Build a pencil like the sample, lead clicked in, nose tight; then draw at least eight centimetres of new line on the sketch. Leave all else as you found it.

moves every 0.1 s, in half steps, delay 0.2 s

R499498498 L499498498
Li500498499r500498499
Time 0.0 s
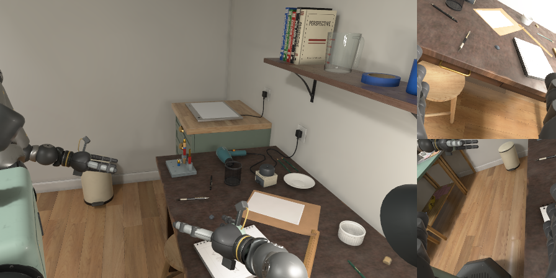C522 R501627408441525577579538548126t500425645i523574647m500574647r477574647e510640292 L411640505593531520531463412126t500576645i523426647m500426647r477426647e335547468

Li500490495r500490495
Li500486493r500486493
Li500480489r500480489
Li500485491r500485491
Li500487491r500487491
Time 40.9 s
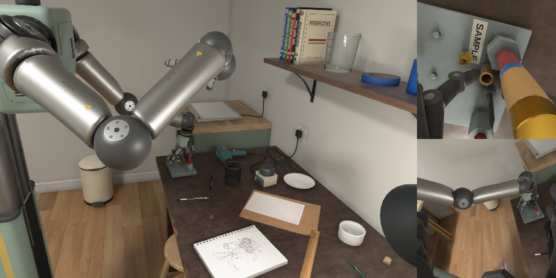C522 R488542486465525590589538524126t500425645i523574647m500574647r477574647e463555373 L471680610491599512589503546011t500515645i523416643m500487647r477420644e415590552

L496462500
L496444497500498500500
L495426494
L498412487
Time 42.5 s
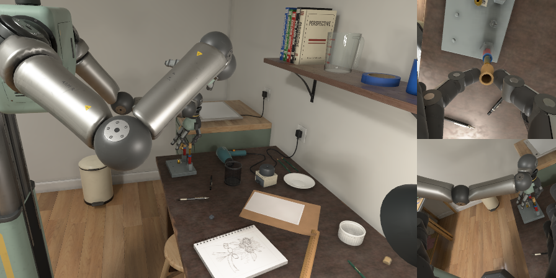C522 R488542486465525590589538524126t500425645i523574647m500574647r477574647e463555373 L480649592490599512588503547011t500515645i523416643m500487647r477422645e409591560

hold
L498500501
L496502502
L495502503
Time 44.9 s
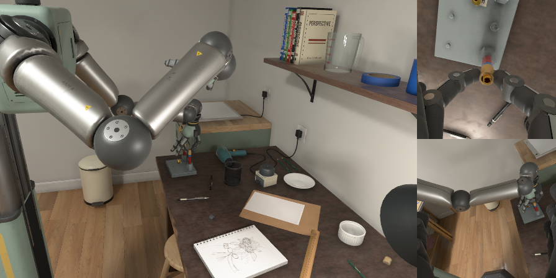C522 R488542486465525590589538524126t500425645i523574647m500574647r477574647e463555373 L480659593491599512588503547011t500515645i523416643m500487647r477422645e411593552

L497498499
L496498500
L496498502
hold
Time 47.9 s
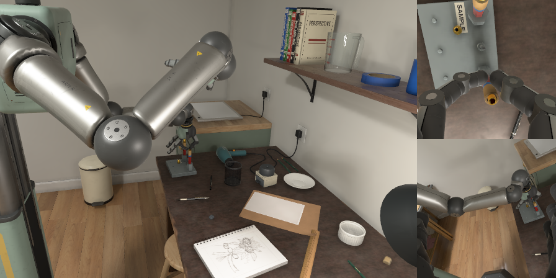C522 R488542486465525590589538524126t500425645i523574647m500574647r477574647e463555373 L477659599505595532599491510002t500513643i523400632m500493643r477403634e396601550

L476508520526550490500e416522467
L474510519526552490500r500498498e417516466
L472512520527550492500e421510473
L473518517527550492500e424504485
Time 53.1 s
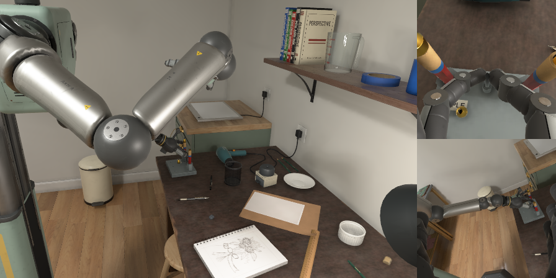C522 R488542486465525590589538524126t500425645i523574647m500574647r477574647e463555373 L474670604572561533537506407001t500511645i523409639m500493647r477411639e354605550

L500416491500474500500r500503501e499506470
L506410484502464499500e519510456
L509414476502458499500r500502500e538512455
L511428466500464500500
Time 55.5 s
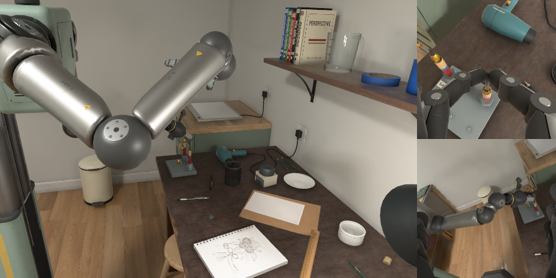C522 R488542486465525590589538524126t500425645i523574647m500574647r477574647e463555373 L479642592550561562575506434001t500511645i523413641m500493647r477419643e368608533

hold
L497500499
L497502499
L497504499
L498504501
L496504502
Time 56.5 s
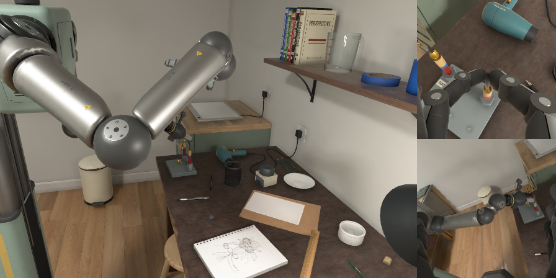C522 R488542486465525590589538524126t500425645i523574647m500574647r477574647e463555373 L479644592550561562575506434001t500511645i523413641m500493647r477419643e368608533

L497510499
L496510502
L496510502e502500508
L498510501
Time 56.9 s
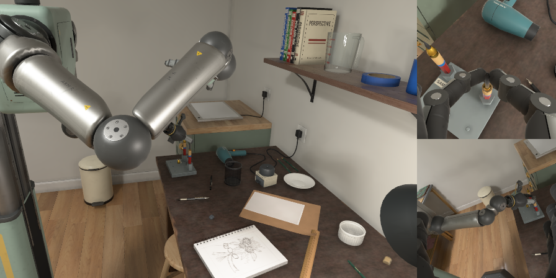C522 R488542486465525590589538524126t500425645i523574647m500574647r477574647e463555373 L479647592550561562575506434001t500511645i523413641m500493647r477419643e368608532

L498510501
L498510501
L498510501
L498510501
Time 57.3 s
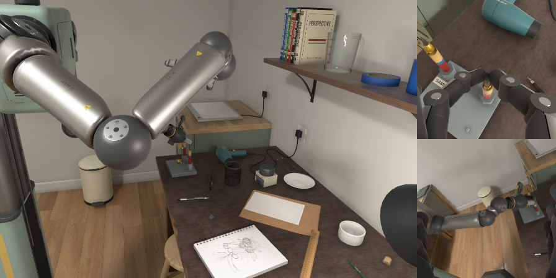C522 R488542486465525590589538524126t500425645i523574647m500574647r477574647e463555373 L479649592550561562575506434001t500511645i523413641m500493647r477419643e367608533

L497510499
L497510499
L498508501
L498506501
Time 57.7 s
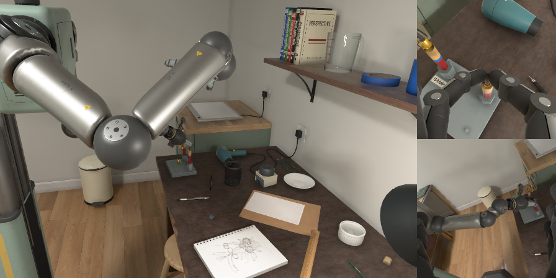C522 R488542486465525590589538524126t500425645i523574647m500574647r477574647e463555373 L479652591550561562575506434001t500511645i523413641m500493647r477419643e367608533

L498504501
hold
hold
Lt500495498i500497498m500507497
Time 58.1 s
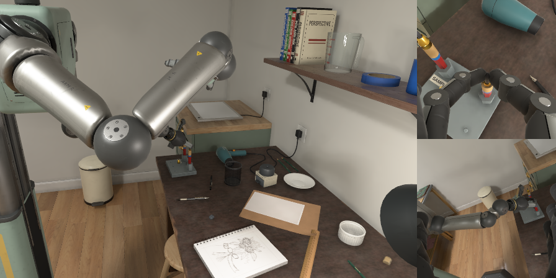C522 R488542486465525590589538524126t500425645i523574647m500574647r477574647e463555373 L479653592550561562575506434001t500511645i523413641m500493647r477419643e367608533

Lt500498499i500499499m500502499
Lt500501500i500499500m500499500
hold
Lt500501500
Lt500502500m500499500
Lt500504500i500499499m500497500r500499499
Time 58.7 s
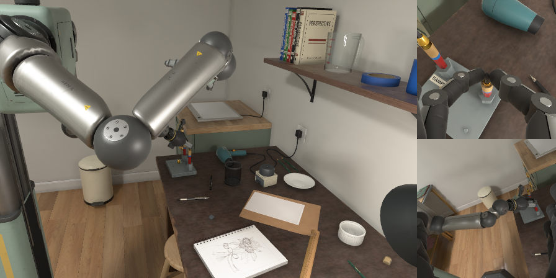C522 R488542486465525590589538524126t500425645i523574647m500574647r477574647e463555373 L479653592550561562575506434004t500512645i523413641m500491647r477419643e367608533

Lt500507500i500494496m500492500r500492496
Lt500510500i500490493m500490499r500489494
Lt500508500i500489492m500491499r500485491
Lt500504500r500487491
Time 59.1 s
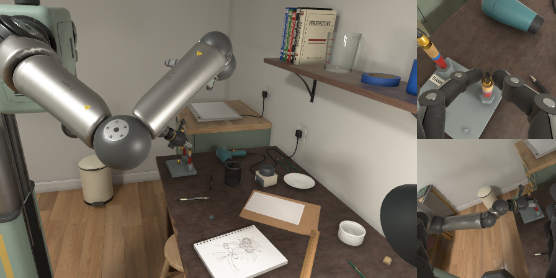C522 R488542486465525590589538524126t500425645i523574647m500574647r477574647e463555373 L479653592550561562575506434013t500517645i523409639m500487647r477414641e367608533

Li500495495m500497500r500490493
Li500496496
Li500496497r500497498
L498500501t500502500m500498500
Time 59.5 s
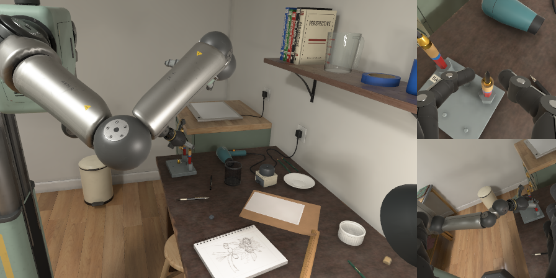C522 R488542486465525590589538524126t500425645i523574647m500574647r477574647e463555373 L479653592550561562575506434025t500522645i523401633m500480646r477399631e367608533

L498502501495500503500t500503500m500496500
L498506501490500507500r500499499
L499512503482498513500
L501518502475498521500r500498498
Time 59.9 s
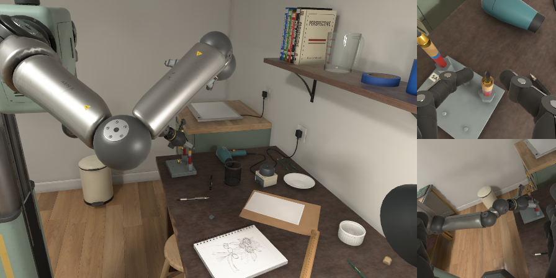C522 R488542486465525590589538524126t500425645i523574647m500574647r477574647e463555373 L479654592549563560575506434029t500524645i523398630m500477646r477399631e368608533

L502522504468500526500
L503526505463500529500
L503528505461498530500
L503526505462498527500
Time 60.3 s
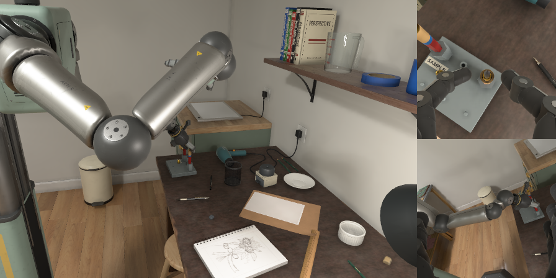C522 R488542486465525590589538524126t500425645i523574647m500574647r477574647e463555373 L479659592536581546574505433032t500525645i523397629m500476646r477399631e375608534

L503526505462498527500
L503526505463500529500
L502524504468500526500
L500522504471498523500
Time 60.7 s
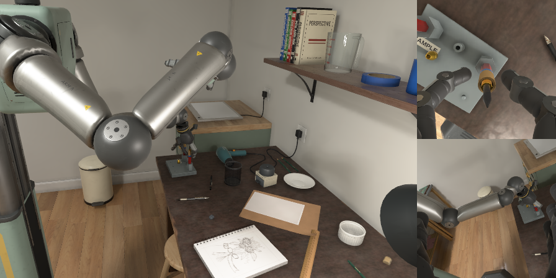C522 R488542486465525590589538524126t500425645i523574647m500574647r477574647e463555373 L480665592516597520575501434032t500525645i523397629m500476646r477399631e391604539

L499516503478498515500
L498508501486500509500
L497502499494500505500
hold
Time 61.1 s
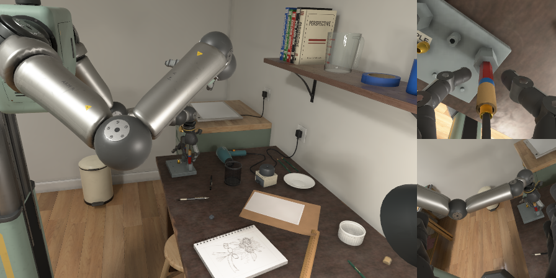C522 R488542487465525590589538524126t500425645i523574647m500574647r477574647e463555373 L480670593502600502575500434032t500525645i523397629m500476646r477399631e404598545

hold
hold
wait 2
L498502501
L498506501
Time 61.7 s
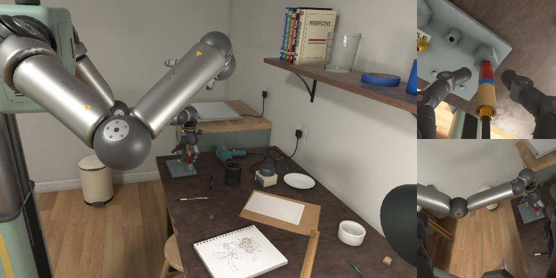C522 R488542486465525590589538524126t500425645i523574647m500574647r477574647e463555373 L480670593500600500575500434032t500525645i523397629m500476646r477399631e406597546

L497506499
L497506499
L497506499
L498508501
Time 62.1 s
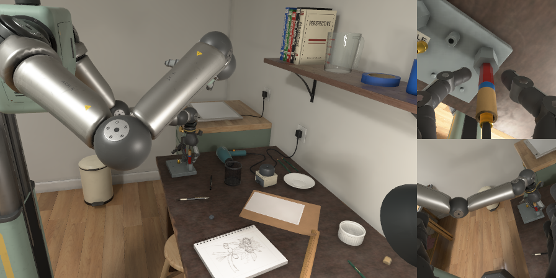C522 R488542486465525590589538524126t500425645i523574647m500574647r477574647e463555373 L480672593500600500575500434032t500525645i523397629m500476646r477399631e407597546

L496510502
L496512500
L495516498
L493520499
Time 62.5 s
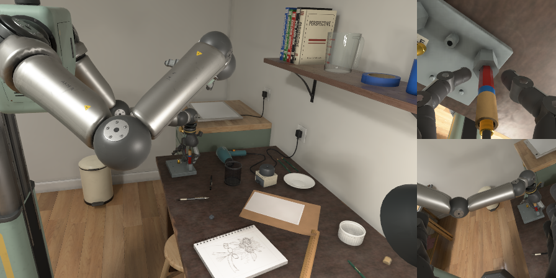C522 R488542486465525590589538524126t500425645i523574647m500574647r477574647e463555373 L480673593500600500575500434032t500525645i523397629m500476646r477399631e407596546

hold
hold
hold
L493508499
L493500499t500498500m500501500r500498498
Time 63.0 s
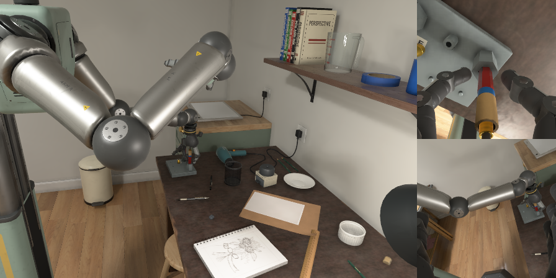C522 R488542486465525590589538524126t500425645i523574647m500574647r477574647e463555373 L480673593501600501575500434032t500525645i523397629m500476646r477399631e408596546

L495492498t500499500
L493484499502500499500t500491497i500502502m500513496r500500499
L482476495507500492500t500498500i500500499m500501500r500498498
L469474490514500487500t500498500i500500499m500502500
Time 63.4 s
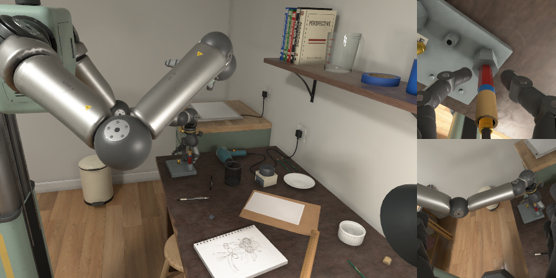C522 R488542487465525590589538524126t500425645i523574647m500574647r477574647e463555373 L480672593500600500575500434030t500524645i523397629m500477646r477400631e407596546

L455480490522500481500t500490497i500503502m500513496r500498498
L452488496526500476500t500501501i500499499m500499501r500496497e404536457
L452502512531500472500t500502501i500499500e409528444
L457514527536500469500e422520429
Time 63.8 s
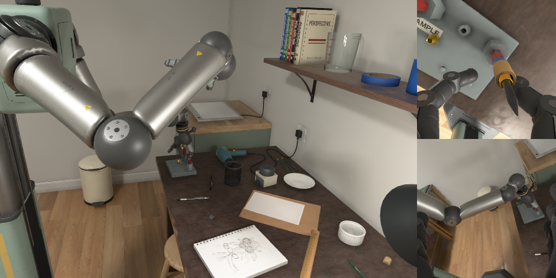C522 R488542486465525590589538524126t500425645i523574647m500574647r477574647e463555373 L473668591512598513575500434014t500518643i523399630m500487644r477401633e394603540

L457522536540500468500i500499500e427512426
L461524539538500469500e434504441
L466524536533500471500
L470522534526500476500
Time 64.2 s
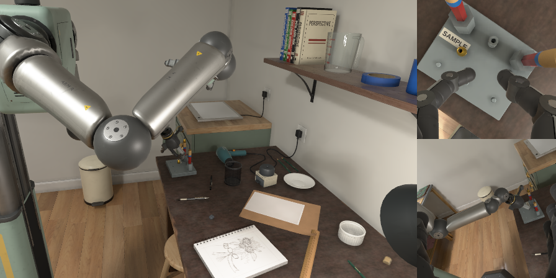C522 R488542486465525590589538524126t500425645i523574647m500574647r477574647e463555373 L465671598533586538575501434024t500521645i523397629m500480646r477398629e375608526

L479518526516500483500
L485512516511500490500
L493506508505500496500
Li500498498
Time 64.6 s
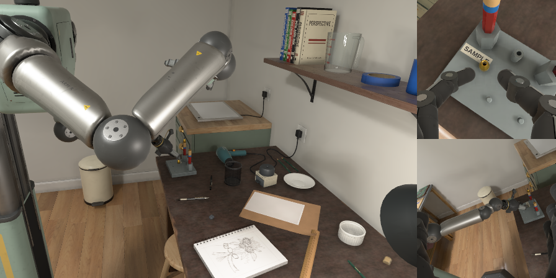C522 R488542486465525590589538524126t500425645i523574647m500574647r477574647e463555373 L460674604546573551575500434024t500521645i523399630m500480646r477397629e366608521

L498498501
hold
L498500501
L502504504
L507508510
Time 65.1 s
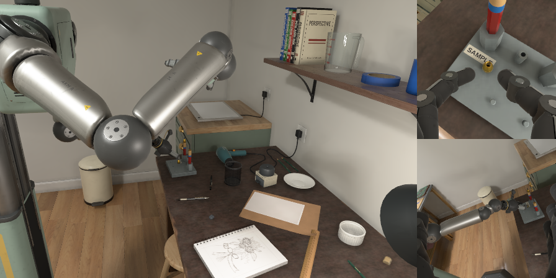C522 R488542486465525590589538524126t500425645i523574647m500574647r477574647e463555373 L459675605546572552575500434024t500522645i523399631m500480646r477397629e365608521

L513516514502500499500
L517522516
L510522513
L503520507
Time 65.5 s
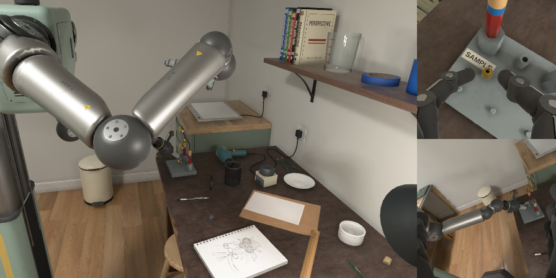C522 R488542486465525590589538524126t500425645i523574647m500574647r477574647e463555373 L462678607547571553575500434024t500522645i523399631m500480646r477397629e367608523

L499516503
L498512501
L498506501
hold
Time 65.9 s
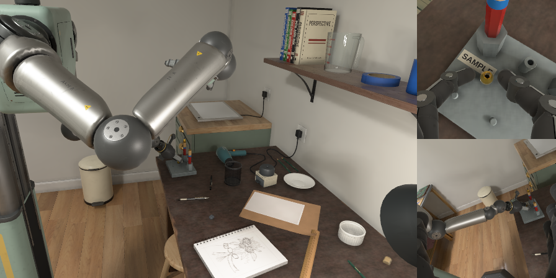C522 R488542486465525590589538524126t500425645i523574647m500574647r477574647e463555373 L463682609547571553575500434024t500522645i523399631m500480646r477397629e370608525

hold
Lt500498500i500498498m500501500
Lt500495500m500505500
Lt500495500
Lt500495500i500498498m500505500
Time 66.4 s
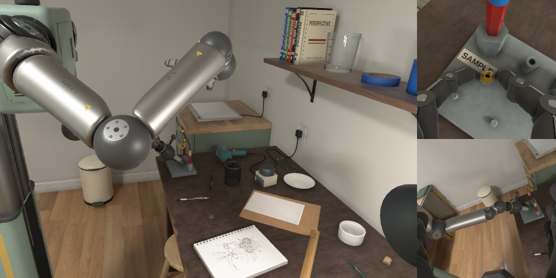C522 R488542486465525590589538524126t500425645i523574647m500574647r477574647e463555373 L463683609547571553575500434023t500521645i523399631m500480646r477397629e370608526

Lt500495500m500505500
Lt500495500m500505500
Lt500495500m500505500
Lt500498499i500498498m500503499
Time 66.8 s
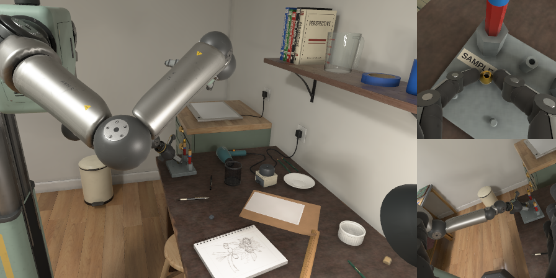C522 R488542486465525590589538524126t500425645i523574647m500574647r477574647e463555373 L463683609547571553575500434012t500515645i523400631m500486647r477397629e370608526

Lt500495497i500501500m500508496r500504503
Li500504503m500509496r500506505
Lt500493498i500505504m500509497r500506505
Li500503502r500506505
Li500501501r500506505
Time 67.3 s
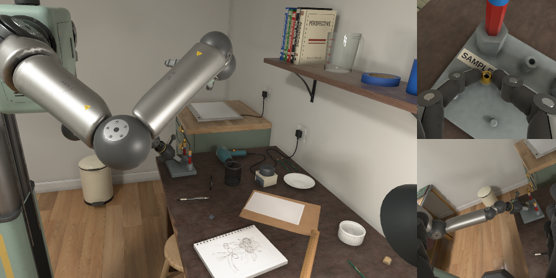C522 R488542486465525590589538524126t500425645i523574647m500574647r477574647e463555373 L463683609547571553575500434009t500514645i523405636m500487646r477402633e370608526

Lt500494498r500507505
hold
L498498501
L498492501i500501500r500503502
